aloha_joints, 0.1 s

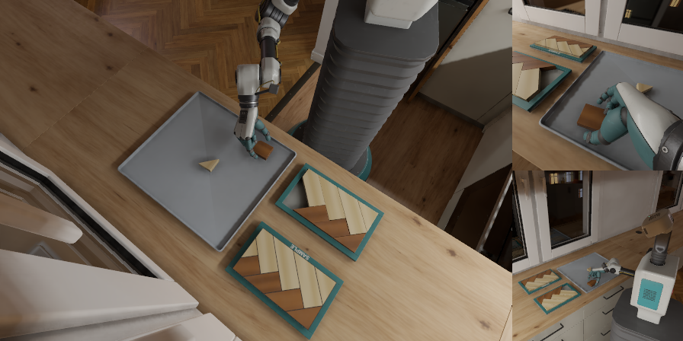R joints -10 36 114 37 -52 42, 443 -308 29, 17 48 -86, 95 -31 1, 43, tips 15 5 125, 15 84 126, 6 43 74, -10 40 66, -22 39 59. Torso joints 442. Base. Camera 883 -207 851, -39 -11 -91, -24 97 -1
[-0.173, 0.620, 1.986, 0.644, -0.910, 0.732, 0.45, 0.015, 0.005, 0.125, 0.015, 0.084, 0.126, 0.006, 0.043, 0.074, -0.010, 0.040, 0.066, -0.022, 0.039, 0.059, 0.442, 0.000, 0.000, 0.000]

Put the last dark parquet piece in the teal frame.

[-0.171, 0.604, 1.971, 0.639, -0.903, 0.715, 0.40, 0.015, 0.008, 0.125, 0.015, 0.079, 0.125, 0.006, 0.044, 0.073, -0.010, 0.041, 0.065, -0.021, 0.039, 0.059, 0.442, 0.000, 0.000, 0.000]
